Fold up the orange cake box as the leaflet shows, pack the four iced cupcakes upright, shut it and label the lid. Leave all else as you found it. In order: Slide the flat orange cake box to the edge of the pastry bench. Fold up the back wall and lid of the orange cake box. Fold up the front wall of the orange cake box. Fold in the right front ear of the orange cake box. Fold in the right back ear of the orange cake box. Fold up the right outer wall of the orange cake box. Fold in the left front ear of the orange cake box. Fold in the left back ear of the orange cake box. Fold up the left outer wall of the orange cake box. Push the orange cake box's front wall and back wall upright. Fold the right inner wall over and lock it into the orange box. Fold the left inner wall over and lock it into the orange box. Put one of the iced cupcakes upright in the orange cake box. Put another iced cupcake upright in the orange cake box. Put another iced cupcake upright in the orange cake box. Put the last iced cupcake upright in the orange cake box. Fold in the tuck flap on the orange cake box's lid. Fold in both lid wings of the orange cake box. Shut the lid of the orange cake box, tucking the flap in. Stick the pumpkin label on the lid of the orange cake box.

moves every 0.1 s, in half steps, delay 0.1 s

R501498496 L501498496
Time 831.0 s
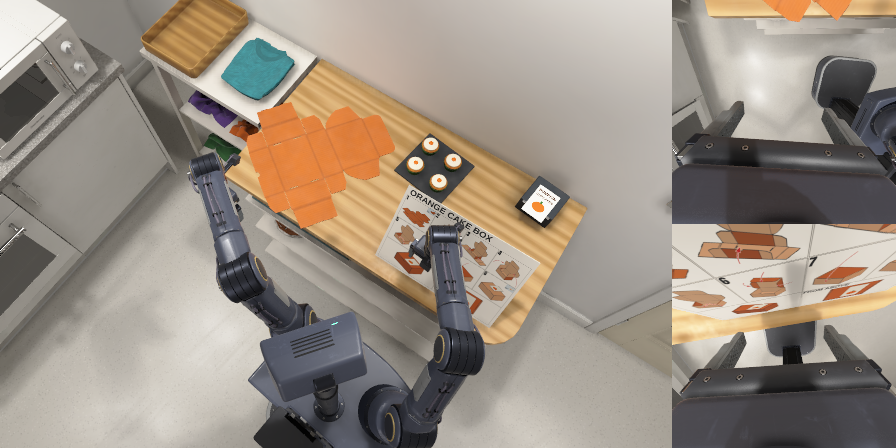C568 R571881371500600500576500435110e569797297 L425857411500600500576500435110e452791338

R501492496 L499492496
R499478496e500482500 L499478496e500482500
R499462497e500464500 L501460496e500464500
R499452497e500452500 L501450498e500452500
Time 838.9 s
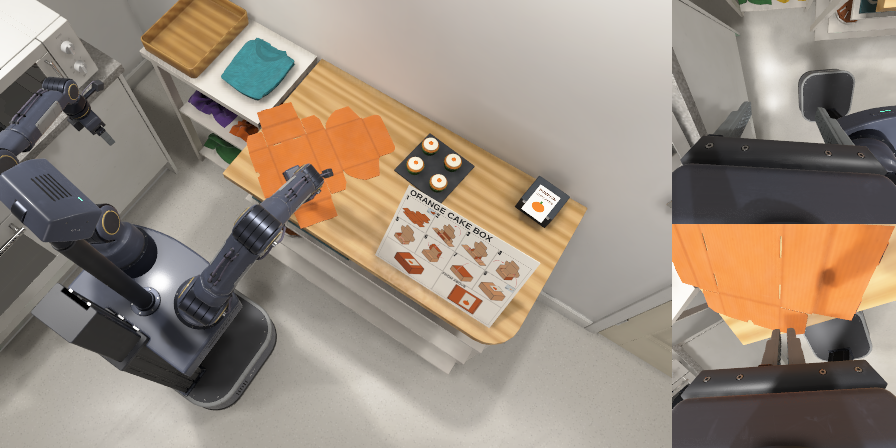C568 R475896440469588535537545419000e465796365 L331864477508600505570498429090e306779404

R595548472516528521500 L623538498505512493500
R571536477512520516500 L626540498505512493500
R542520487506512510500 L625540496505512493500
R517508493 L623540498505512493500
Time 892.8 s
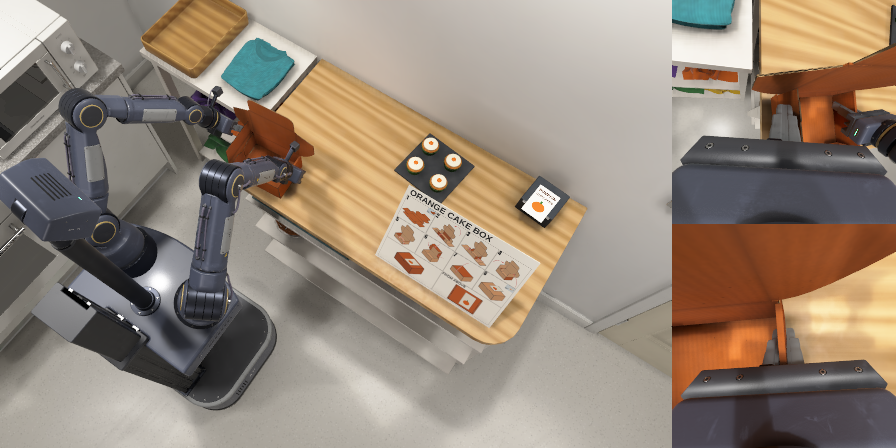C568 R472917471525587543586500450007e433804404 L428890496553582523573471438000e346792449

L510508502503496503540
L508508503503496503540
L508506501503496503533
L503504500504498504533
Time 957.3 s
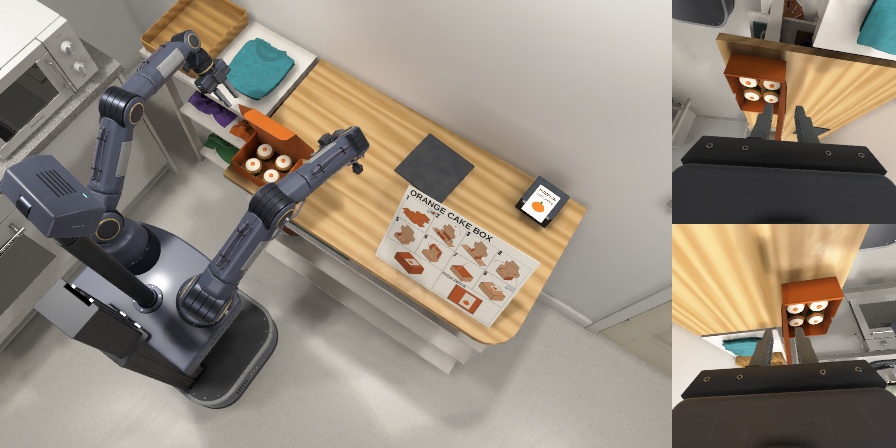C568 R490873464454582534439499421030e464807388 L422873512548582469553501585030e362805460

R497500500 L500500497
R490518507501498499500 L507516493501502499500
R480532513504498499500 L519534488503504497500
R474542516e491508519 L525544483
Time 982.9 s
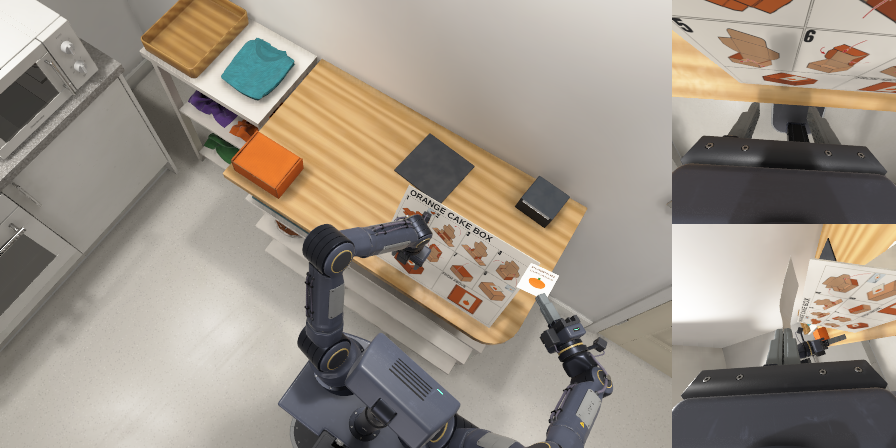C568 R626832339469514594486597481000e594780242 L551889382500600500581500441067e492784355

R497498500 B493559501
B493564501
B493566501
B492569501
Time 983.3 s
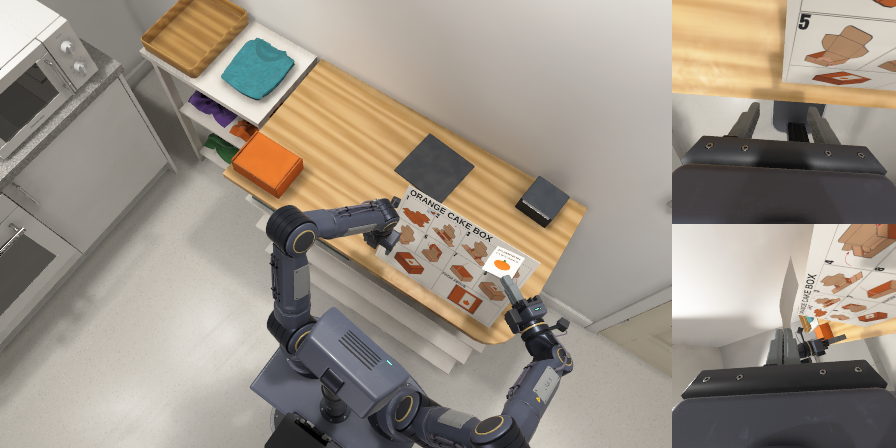C568 R604832352469514594486597481000e571780255 L529889395500600500581500441067e470784368

B492571501
B492575501
B492576501
B491576502
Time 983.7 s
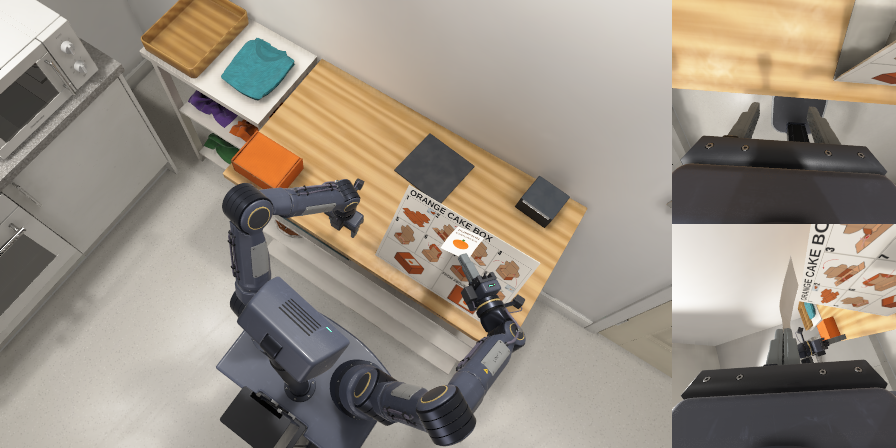C568 R578832368468514594486597480000e545780270 L503889410500600500581500441067e443784383

B491578502
B492577501
B492579501
B491578501
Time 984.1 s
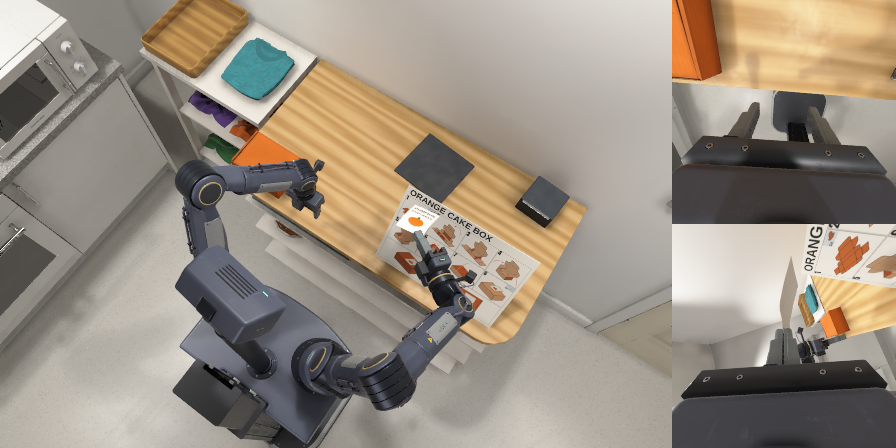C568 R550832384468514594486597480000e517780287 L475889426500600500581500442067e415785399

B491575502
B492573502
B492572501
B493569501
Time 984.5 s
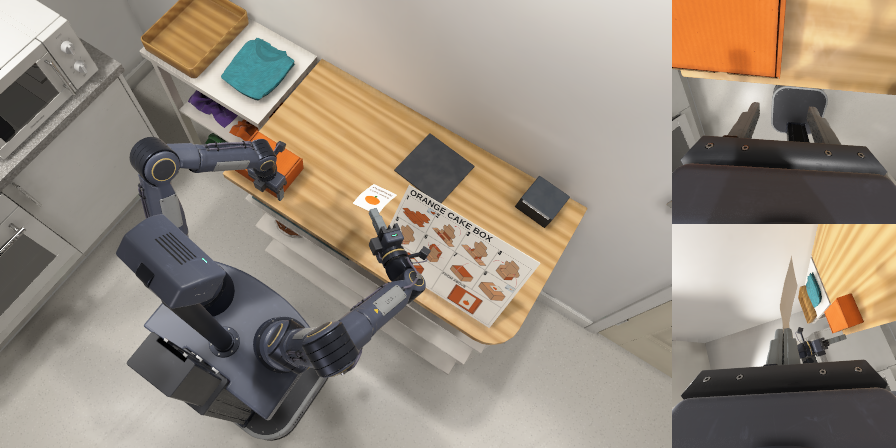C568 R522832400468514594486597480000e491780302 L447889441500600500582500442067e388784414

B493566501
B493564501
B493559501
B494555501
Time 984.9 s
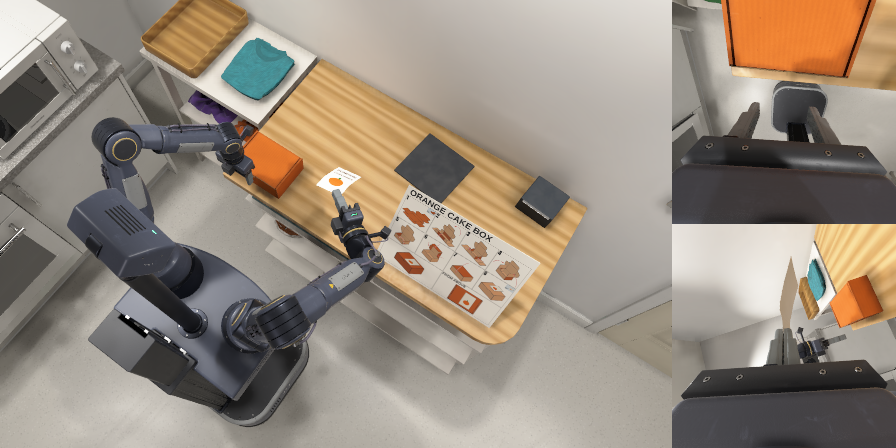C568 R499832413467514593486597480000e468780315 L423889455500600500582500442067e364785427

B494550501
B495546501
B496539501
B497533501
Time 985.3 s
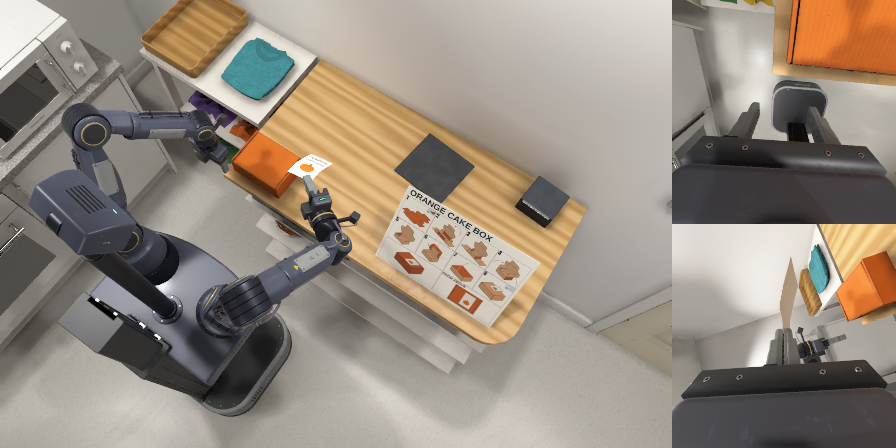C568 R480832423467514593486597480000e451780324 L405889465500600500582500443067e347785436

B497528500
B497522500
B498517500
B499511500
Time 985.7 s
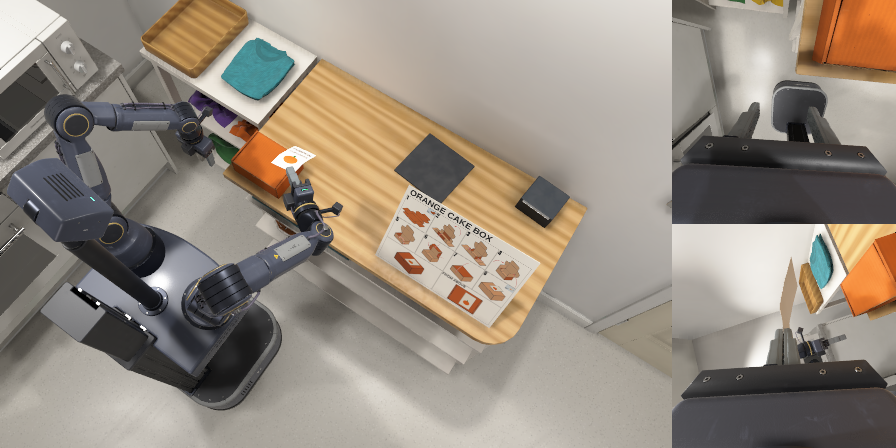C568 R471832429467514593486597480000e443780329 L395889470500600500582500443067e339785440

hold
hold
hold
hold
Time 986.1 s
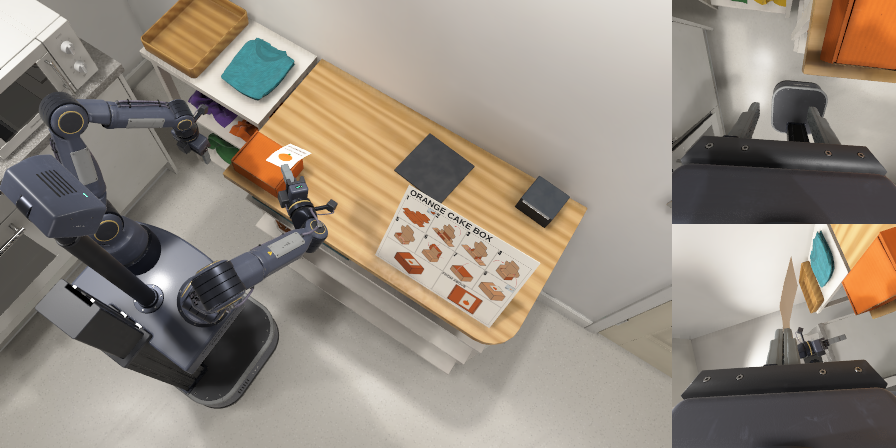C568 R470832430467514593486597480000e442780330 L394889471500600500582500443067e338785441

hold
hold
R483538523501500504500 L525498513490470498461
R468578548504502507500 L551496527482440498500
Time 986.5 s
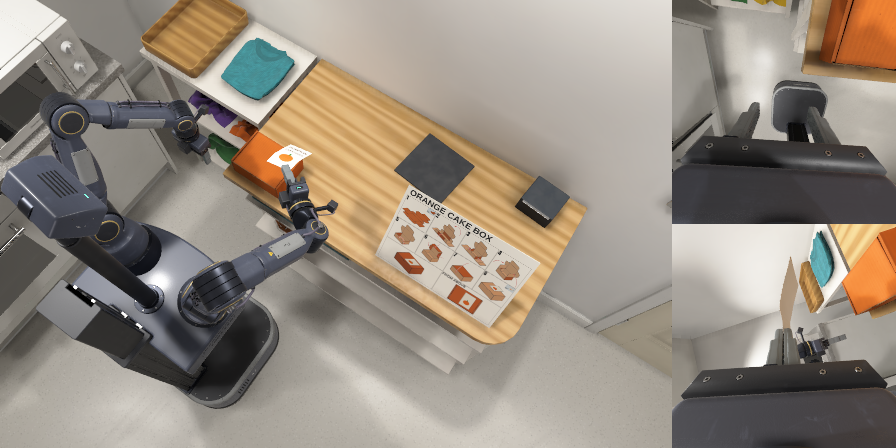C568 R469833430467514593486597480000e443780332 L394889471500600499583500444067e339785442

R460602563502502509500 L565496536478426496500
R460598560502504509500 L563494534478426496500
R459598559502504509500 L564492531476422495500
R459596559502502509500 L564494531476424495500
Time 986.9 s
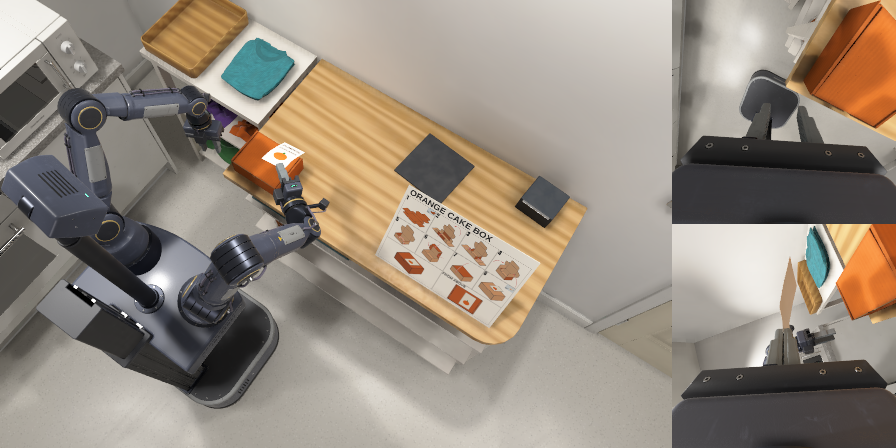C568 R462853442468510594479596483000e454784354 L408888478507599485599492494028e349791449

R460596558502502509500 L564494531479426495500
R460598558502502509500 L564494531478424496500
R463592555502504509500e536574614 L564494531478424496500
R466582549504504507500e525574602 L562494533478426493500
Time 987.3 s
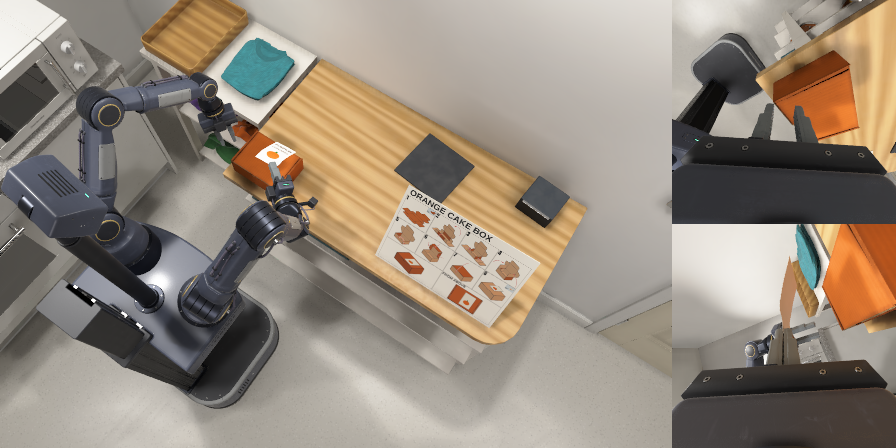C568 R454873455469506595473595485000e463797378 L421887485520595476588493547028e357796454

R474558534503502506500 L555494528480434493500
R483536520 L544496522483446496500
R491516508 L526496511490468498500
L508498503
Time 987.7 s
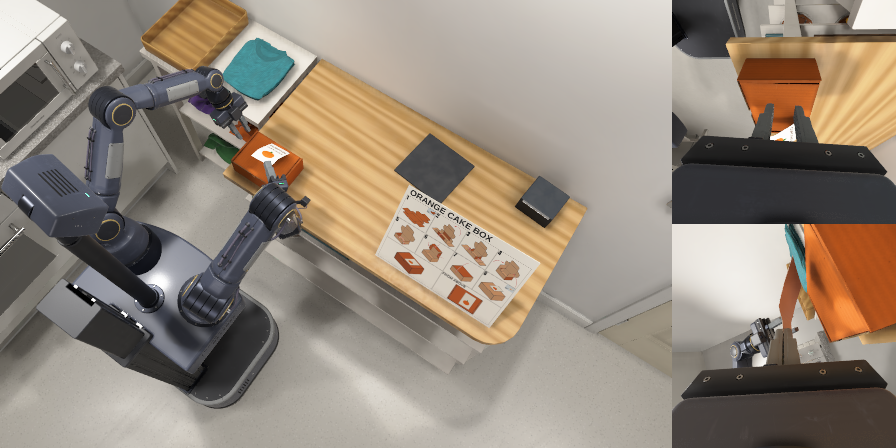C568 R450884462470504595469594487000e466806388 L432886490534591475560500580028e361800456

hold
hold
hold
hold
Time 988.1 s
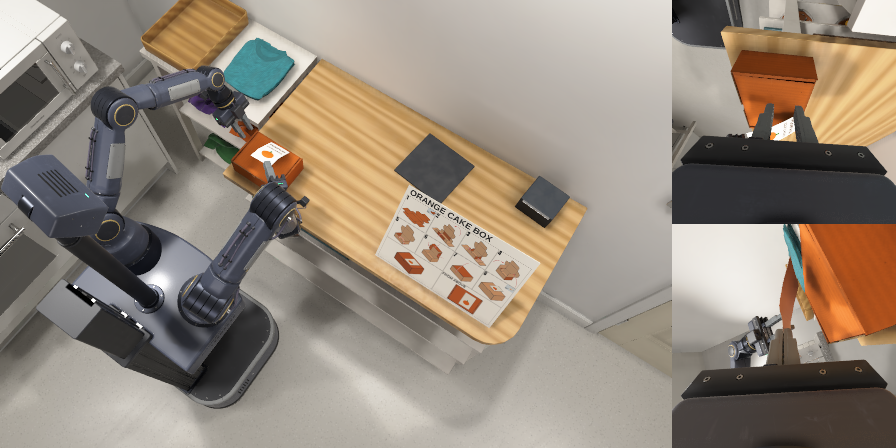C568 R449885462470504595469594486000e466806388 L432886491535590475558500581028e361800456

R501512499
R501524499
R500534497497498497500
R496532496496498493500 L505500493501500501500
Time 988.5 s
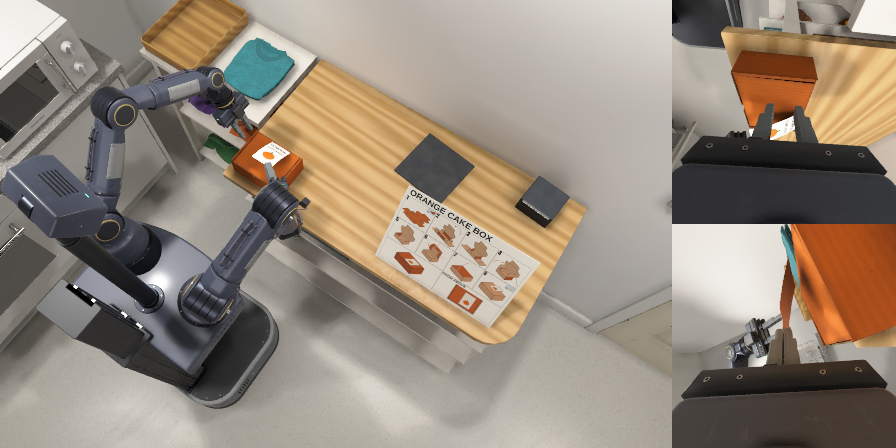C568 R450889462470505595470594486000e467809390 L432886491535591475558500581028e361800456

R496532493495498491500 L531510475507498507500
R495532491493496490500 L562522452511498515500
R496532490491496490500 L582530439513500518500
R496530490492496488500e492506515 L582532439515500519500
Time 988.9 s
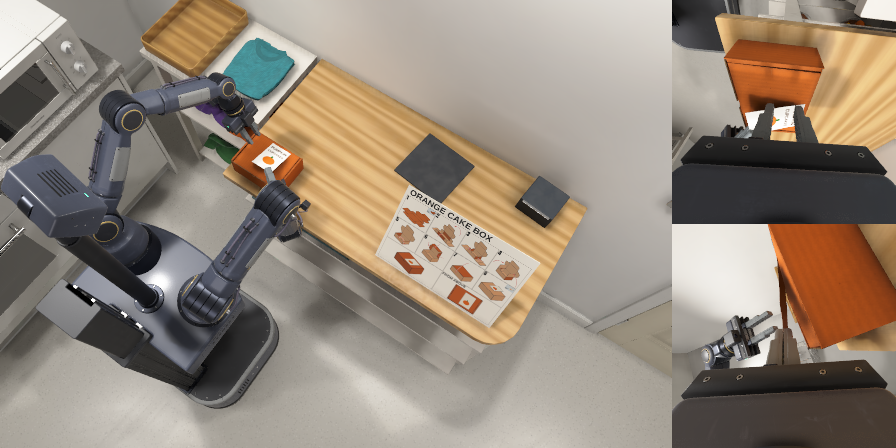C568 R449896461468511594477595481000e467812392 L443890483527594481558500582028e371801451

R495518494 L573540447513500518500
L559546455511500515500
L537542469
L512528489
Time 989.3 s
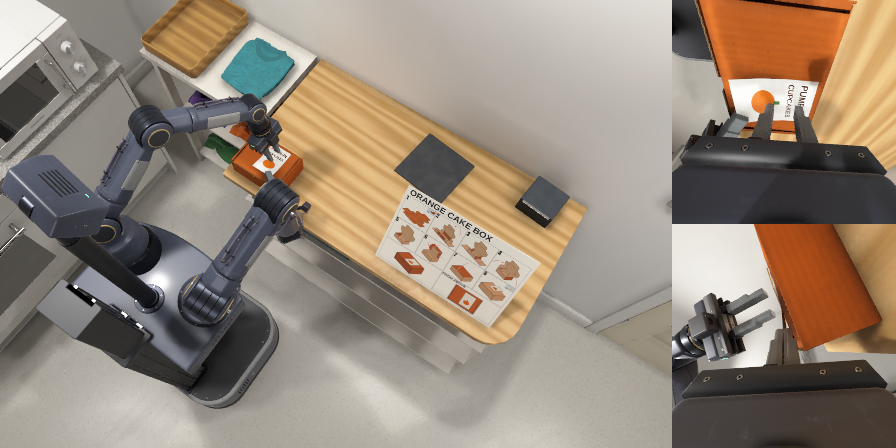C568 R449898460467514593480596479000e467812394 L456899474517598488558500582028e385806444

L499518499
R497498500500500500510 L497514500
R497494500500500500509
R497490500
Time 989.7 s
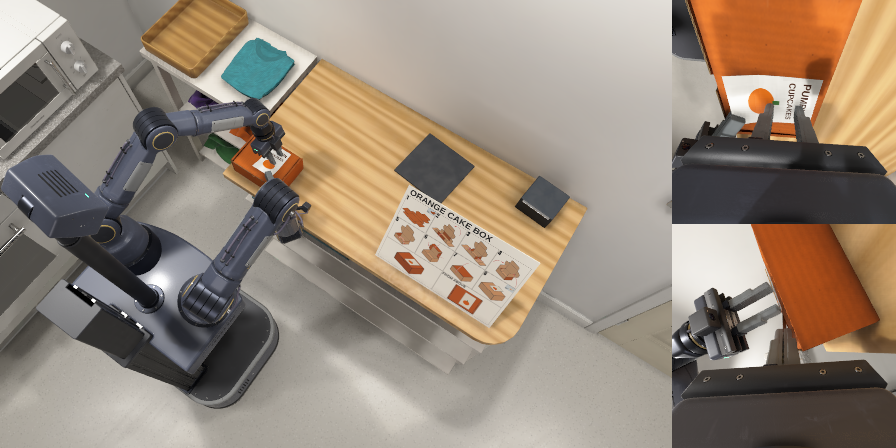C568 R449899460467516593480595477000e466812394 L456901474517598487558500582028e386807444

L497510500
hold
hold
hold
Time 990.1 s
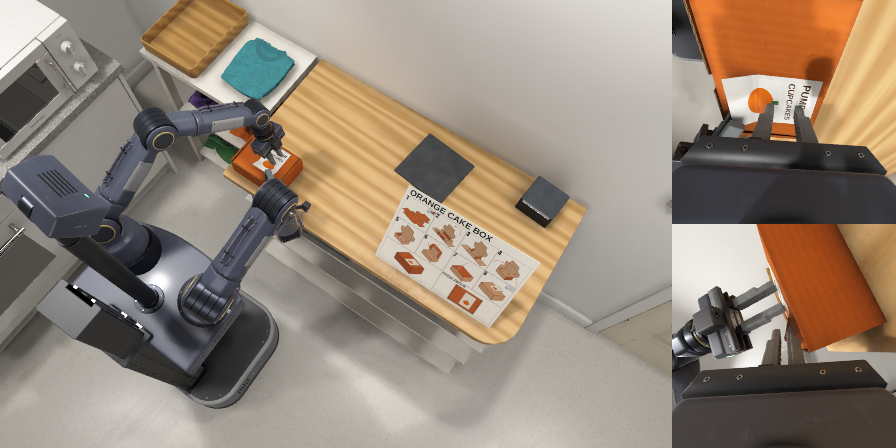C568 R449898460467515593480596478008e466811394 L456901474517598488558500582028e386808444

hold
hold
hold
hold
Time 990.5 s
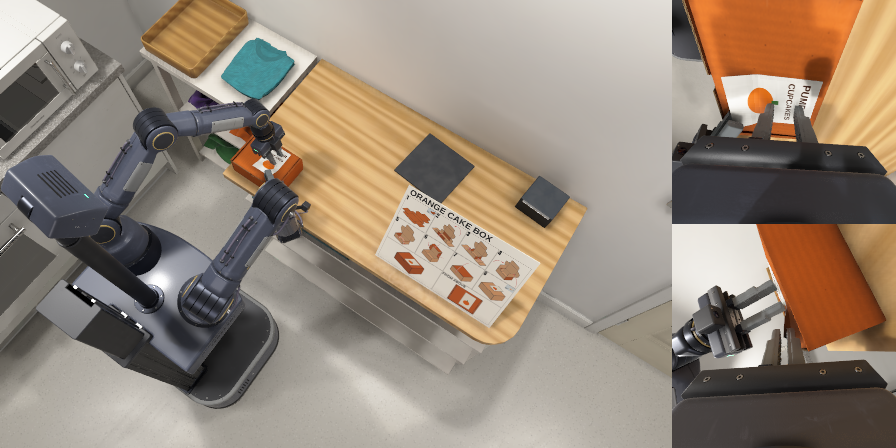C568 R448898460467514593480596478008e466812394 L456901474517598488558499582027e386808444

hold
R490494474
R480490448 L494504497
R476488441 L488492487
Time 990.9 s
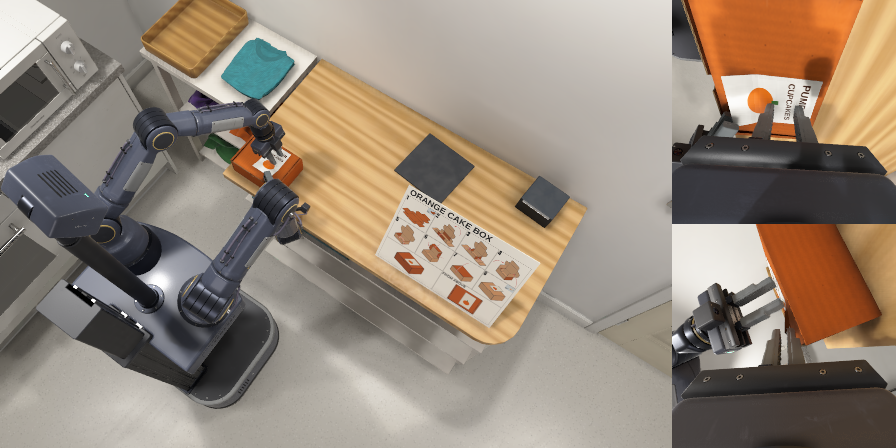C568 R447897455467515593480596478008e467810392 L456901474518598488558499582028e386807444

R478490449 L479480473
R486492470 L471484462
L468500459
R496498498 L477516472
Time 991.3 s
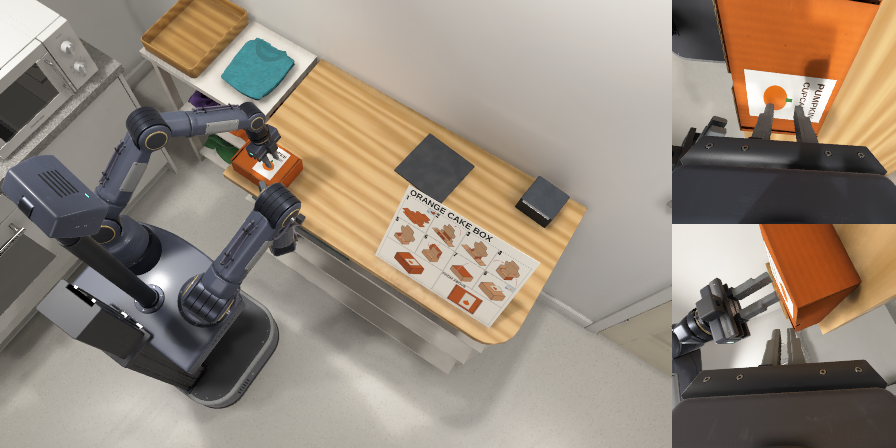C568 R444896448468515593480596478008e468809389 L451900467517598488558500582028e382802441

R497500500 L491518490
L497514500
L499506499
hold
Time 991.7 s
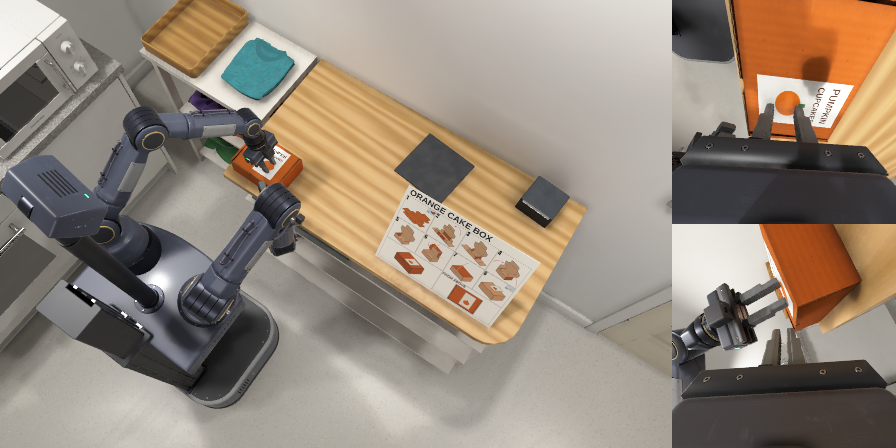C568 R444896448467515593480596478008e468809389 L450901466518598488558499582027e382801441

hold
hold
R517472474e494474473 L481462509
R534446448500500500540 L459422521499500501540
R543430434501500499540 L430406539500500500540
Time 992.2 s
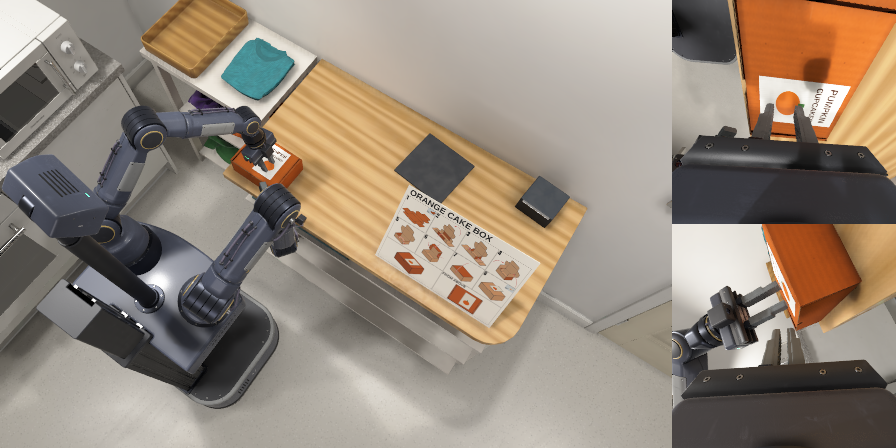C568 R448891444467515593480595478008e467804384 L447895469517598488558500582028e378798440

R538434438500500500540 L407424549500500500540
R529450455500500500540 L397440559500500500540
R518466470500500500540 L401444557500500500540
R508482485500498500540 L420454548500500500528
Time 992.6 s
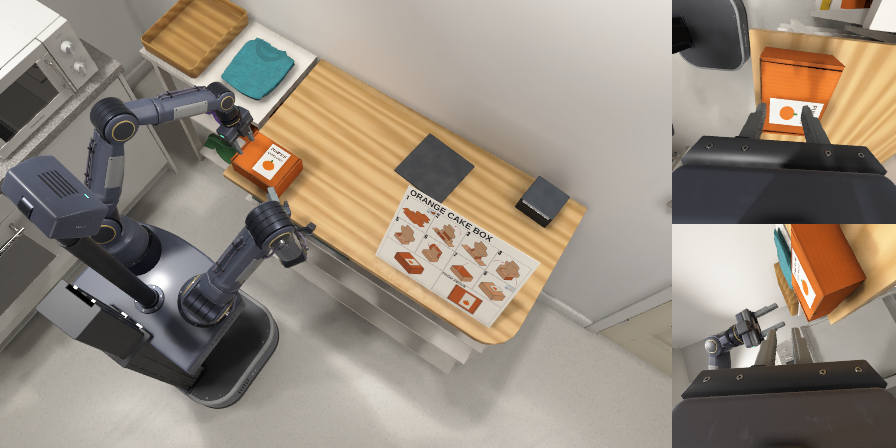C568 R454880434468515593480596478035e465794369 L427881480518598488558499582063e362790442

R502494493500500500540 L445468531
R501498499500500500529 L469482517
R499500499
hold
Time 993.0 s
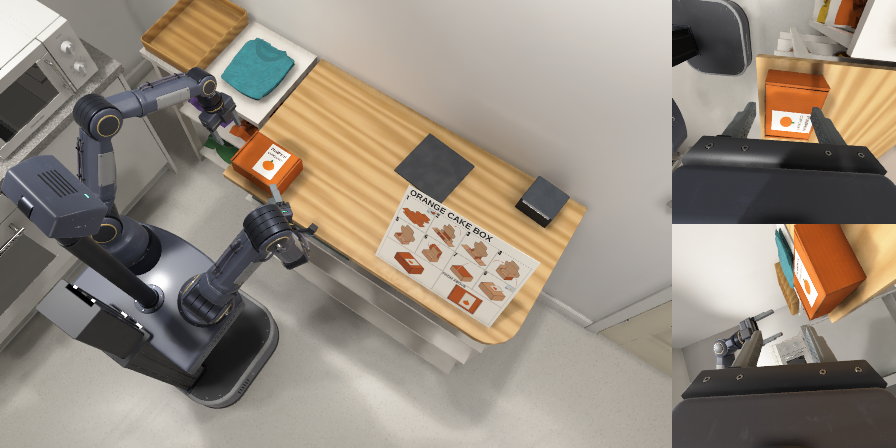C568 R455879433467515593480595478075e464794368 L420876484518598488558500582077e357788442

hold
hold
hold
hold
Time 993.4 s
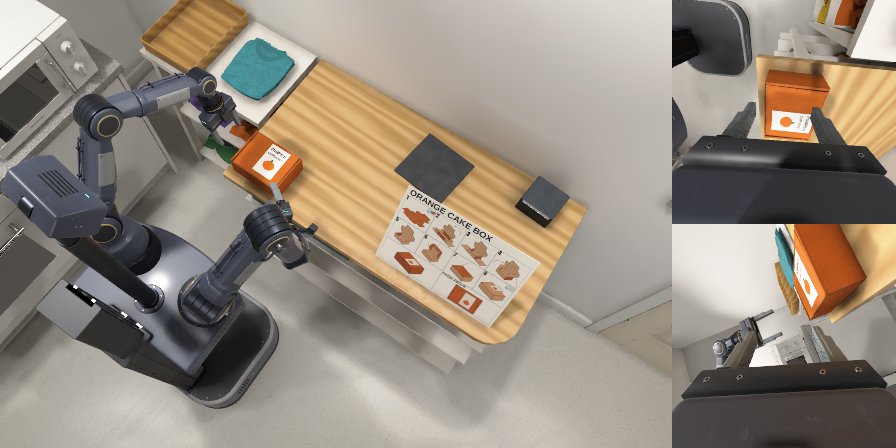C568 R455880433467515593480595478077e464794368 L420876484517598488558500582077e357788442

hold
hold
hold
hold
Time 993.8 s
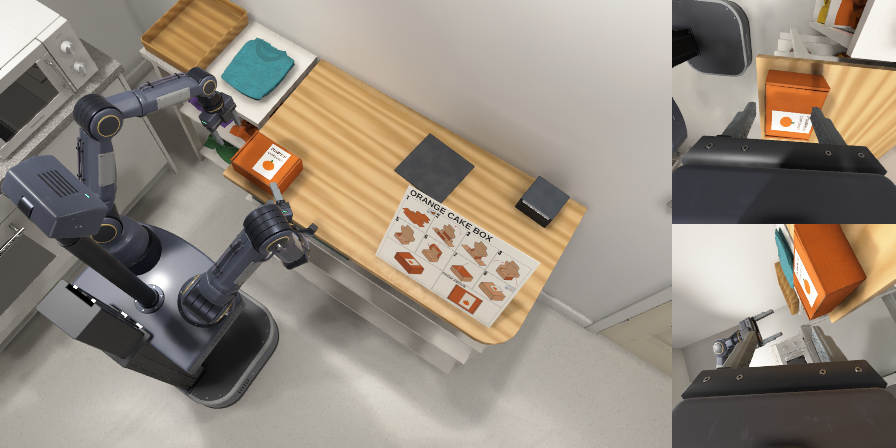C568 R455880433467515593480595478077e464794368 L420876484517598488558500582077e357788442

done
